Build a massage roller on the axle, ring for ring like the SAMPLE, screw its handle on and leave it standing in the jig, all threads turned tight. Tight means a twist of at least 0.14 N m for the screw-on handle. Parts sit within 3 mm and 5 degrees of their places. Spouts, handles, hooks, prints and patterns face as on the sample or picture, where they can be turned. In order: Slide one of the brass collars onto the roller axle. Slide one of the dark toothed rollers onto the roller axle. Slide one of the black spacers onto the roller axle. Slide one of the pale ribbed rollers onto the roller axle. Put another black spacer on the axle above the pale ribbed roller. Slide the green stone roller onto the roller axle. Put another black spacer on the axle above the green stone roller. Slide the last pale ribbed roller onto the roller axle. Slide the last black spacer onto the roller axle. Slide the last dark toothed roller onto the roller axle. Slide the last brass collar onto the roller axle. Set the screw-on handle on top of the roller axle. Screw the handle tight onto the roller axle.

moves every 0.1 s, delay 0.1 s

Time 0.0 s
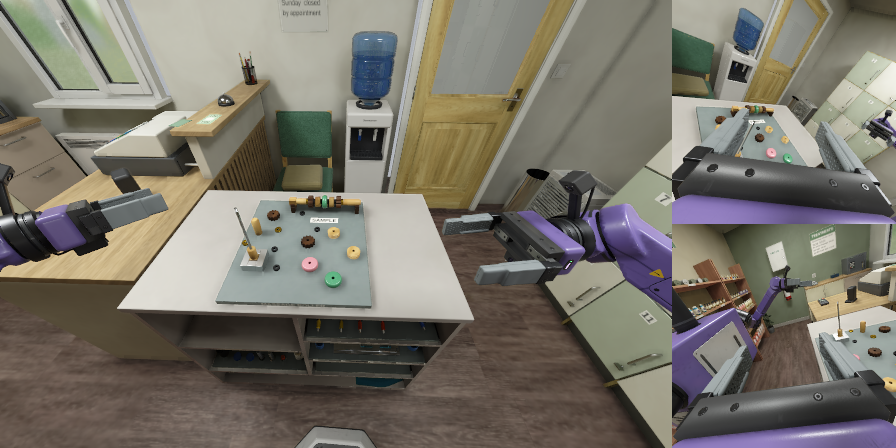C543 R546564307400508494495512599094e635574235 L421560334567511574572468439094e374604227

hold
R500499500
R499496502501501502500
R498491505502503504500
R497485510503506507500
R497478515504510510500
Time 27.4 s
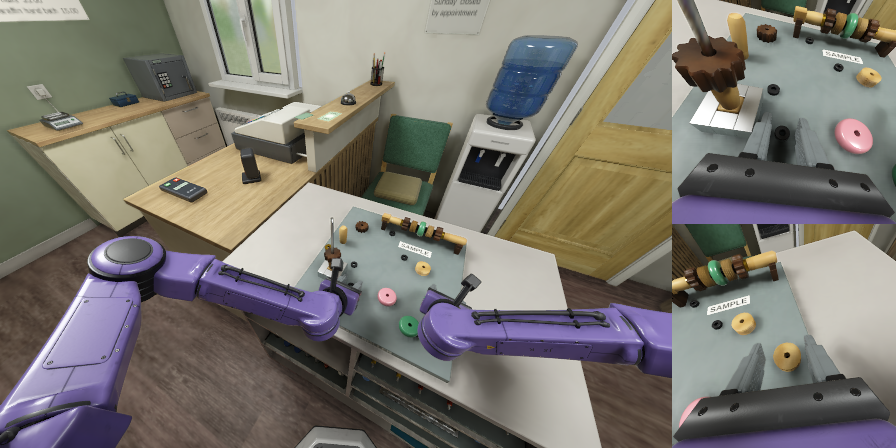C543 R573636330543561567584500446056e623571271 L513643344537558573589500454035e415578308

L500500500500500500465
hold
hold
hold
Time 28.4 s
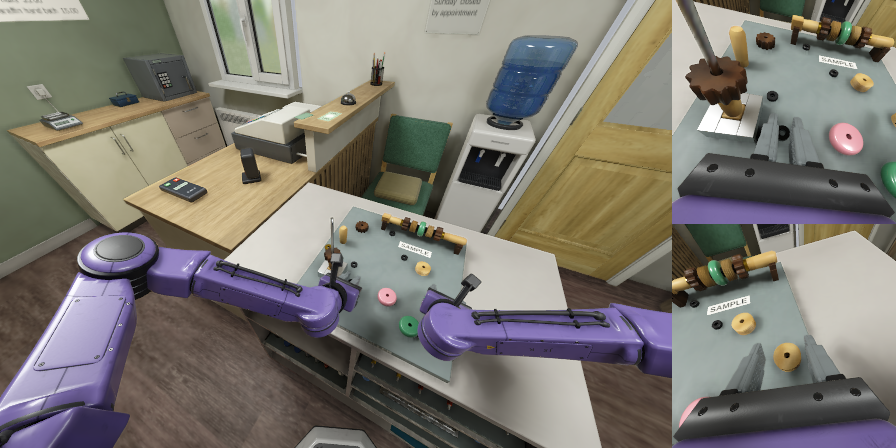C543 R573636330543561567584500446056e623571271 L513637344538558572588500453019e414576307

L497435501500507500500
L495434503500508500500
L494434505500508500500
L493434506500507500500
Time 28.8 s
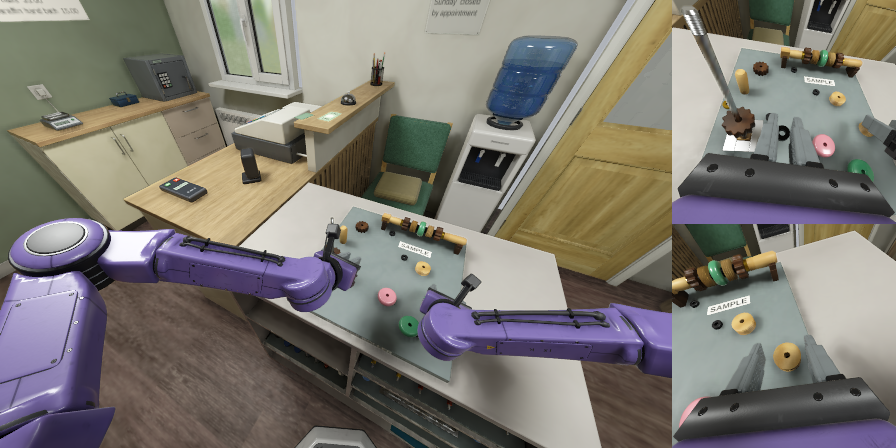C543 R573636330543561567584500446056e623571271 L511615345544558569584500446019e407564303

L493434507500507500500
L492436509500507500500e484482483
L489445512500507500500e483489484
L485458516500506500500e484495486
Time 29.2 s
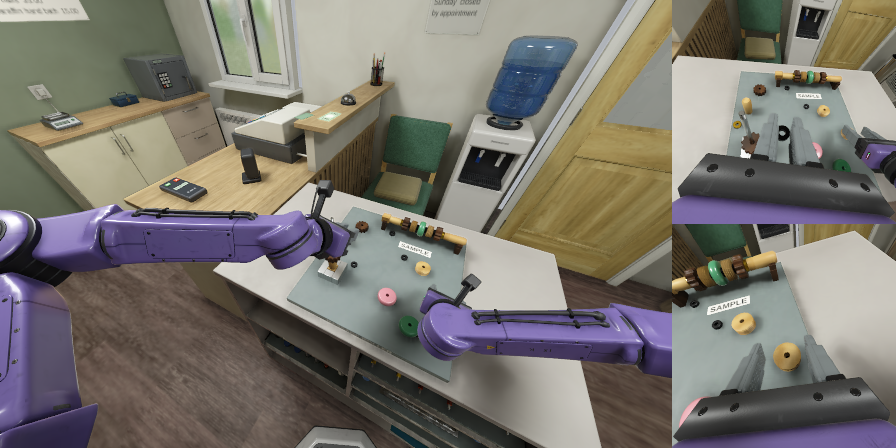C543 R573636330543561567584500446056e623571272 L509592348550558565579500439019e400555297

L479475521500506499500
L476491524500505499500
L480502519
L488509511
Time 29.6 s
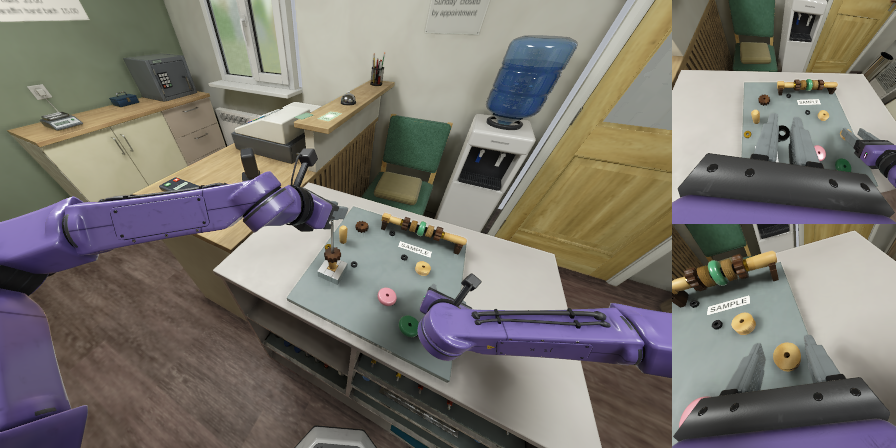C543 R573636330543561567584500446056e623571271 L502584355555557561575500433019e394555292

L495508504
hold
hold
hold
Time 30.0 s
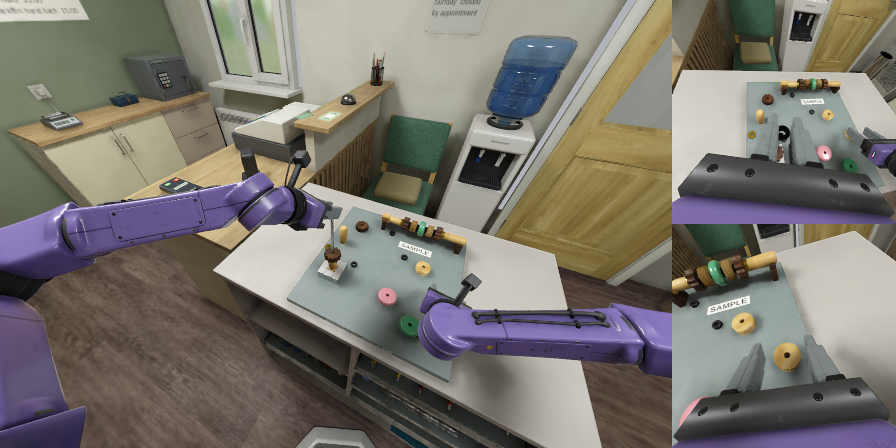C543 R573636330543561567584500446056e623571271 L500586356555557561574500433019e392557291

hold
R500500500 L500502500
L501504500
L501506500
L500507500
